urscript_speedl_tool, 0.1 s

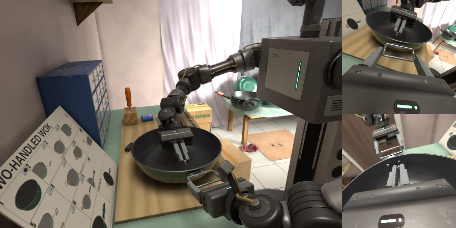R 23 378 567, 22 28 -93, -97 0 -23, 8. L 79 379 458, -34 29 89, 93 0 36, 85. Base. Camera 475, -2 36 93, 100 5 0

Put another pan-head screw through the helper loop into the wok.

speedl(in_tool([-0.003, -0.008, 0.106, 0.00, 0.00, 0.00]), a=5) # right
rq_move(255) # right
speedl(in_tool([0.007, 0.005, 0.003, 0.00, 0.00, 0.00]), a=5) # left
rq_move(82) # left
set_base([0.000, 0.000, 0.00])
